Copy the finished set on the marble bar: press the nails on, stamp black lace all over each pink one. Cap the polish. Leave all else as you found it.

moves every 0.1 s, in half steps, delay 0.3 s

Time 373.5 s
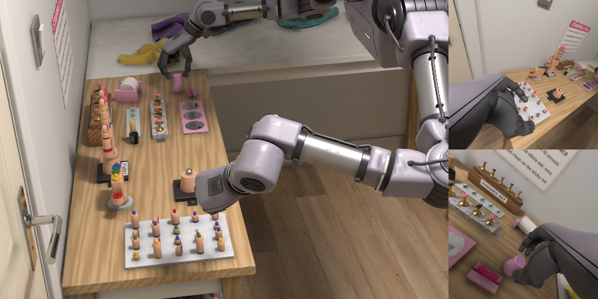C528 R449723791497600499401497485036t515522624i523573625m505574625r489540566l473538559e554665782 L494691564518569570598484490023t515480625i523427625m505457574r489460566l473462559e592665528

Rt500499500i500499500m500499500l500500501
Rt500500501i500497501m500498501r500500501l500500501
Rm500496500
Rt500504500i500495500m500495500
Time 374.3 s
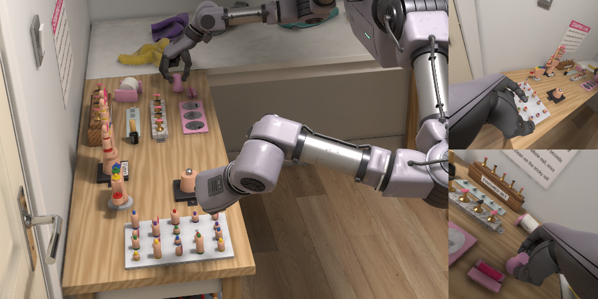C528 R449725791497600500401497485025t515526624i522566626m505567625r489540566l473538560e553668780 L494691564518569570598484490023t515480625i523427625m505457574r489460566l473462559e592665528

Rm500495500
Rt500503499i500497499m500500499
Rt501516496i499491498m500496498r500500498l500500499
Rt502523493i499488497m500493496r500500497l500500497
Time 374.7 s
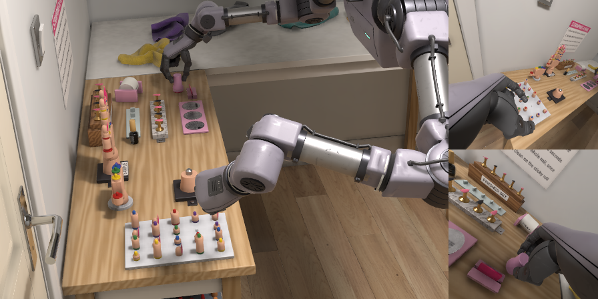C528 R449725791497600500401497485022t515526625i522564626m505562625r489540566l473538560e553667781 L494691564518569570598484490023t515480625i523427625m505457574r489460566l473462559e592665528

Rt503524493i499487496m500490496
Rt503524492i499486495r500500497
Rm500489495r500500497l500500498
Rt503524492l500500498
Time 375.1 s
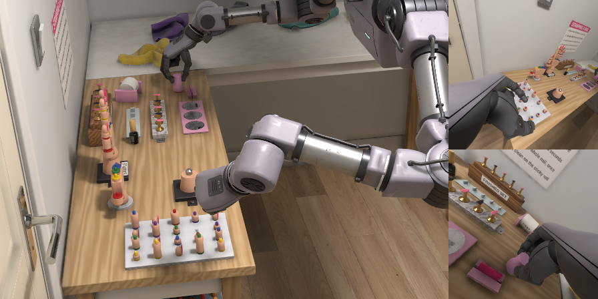C528 R449725791497600500401497485019t514528624i522562625m505561625r489540564l473538558e553668780 L494691564518569570598484490023t515480625i523427625m505457574r489460566l473462559e592665528

Rt504525491i499485495r500500497l500500498
R500498500t504526491m500489495l500500498
R501484497500498500500r500501497l500501498
R504468491500492500500t504527490i499484494r500501497l500501498
R513452467500470500500m500488494l500501498
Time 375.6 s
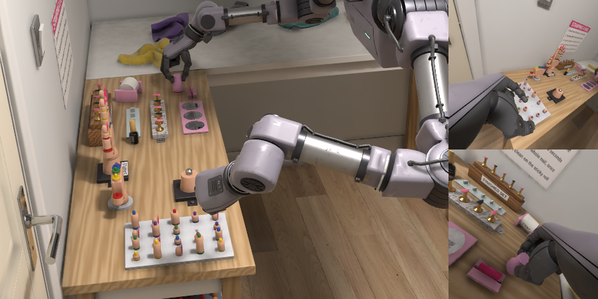C528 R449725791497600500401497485018t514529624i522562625m505561625r489540560l473538555e553668780 L494691564518569570598484490023t515480625i523427625m505457574r489460566l473462559e592665528

R527448438500448500500t505528489i499483494r500501498
R536460415499434498500t505530489m500487494l500501499
R539482404499430498500t505532487i498481493m500486494r500502499l500501499
R540506401499428498500
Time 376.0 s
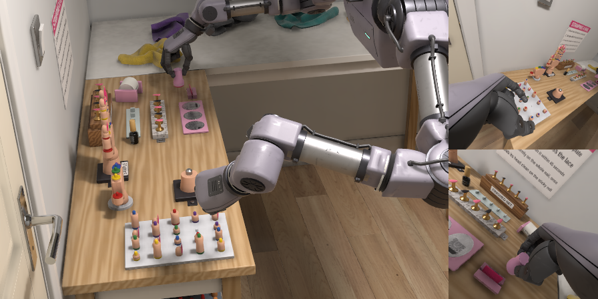C528 R451718786497600499404497471018t514529624i522562625m505561625r488541557l473539552e555662785 L494691564518569570598484490023t515480625i523427625m505457574r489460566l473462559e592665528

R540526405497430499500m500486493l500501499
R531538429497448499500
R518542455498466501500
R509534479500482500500
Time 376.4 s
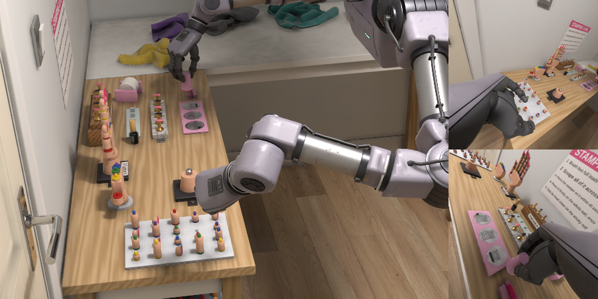C528 R459716766498600499430498428018t515529624i522562626m505561625r488543555l472540551e556656788 L494691564518569570598484490023t515480625i523427625m505457574r489460566l473462559e592665528

R505522493
R502510499
hold
hold
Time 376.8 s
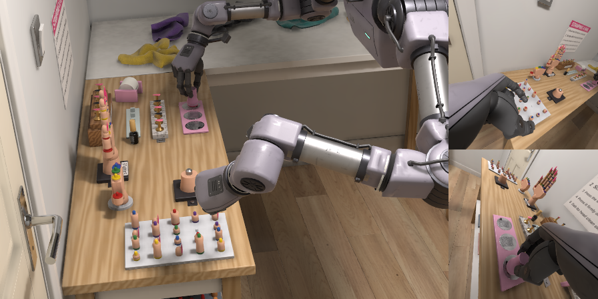C528 R463723758498600498448497415017t514529624i522562626m505561624r488543555l472540551e555666782 L494691564518569570598484490023t515480625i523427625m505457574r489460566l473462559e592665528

hold
hold
R501496497
R498484497
R482470497
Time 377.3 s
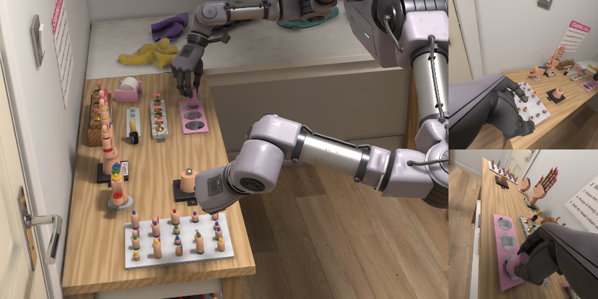C528 R463723758498600498448497415017t514529624i522562625m505561624r488543555l472540551e554667781 L494691564518569570598485490023t515480625i523427625m505457574r489460566l473462559e592665528

R465460499
R464466498
R475476496
R489488497
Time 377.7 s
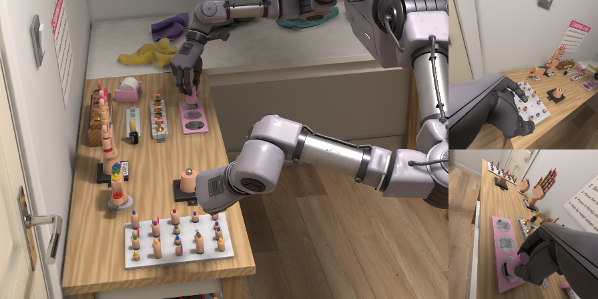C528 R462720758499600498448498415017t514529624i522562626m505561624r488543555l472540551e553666782 L494691564518569570598484490023t515480625i523427625m505457574r489460566l473462559e592665528

R496496500
hold
hold
hold
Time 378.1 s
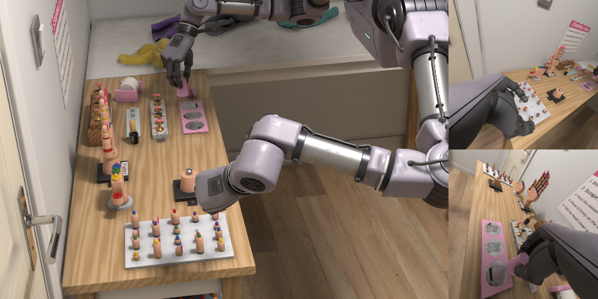C528 R456714757498600498448497415017t514529624i522562626m505561624r488543555l472540551e548668779 L494691564518569570598484490023t515480625i523427625m505457574r489460566l473462559e592665528

R496498500500512500500t506532486i498481492m500487494
R487496501500530500500
R476494502500554500500
R465490504500576500500
R461488504500588500500
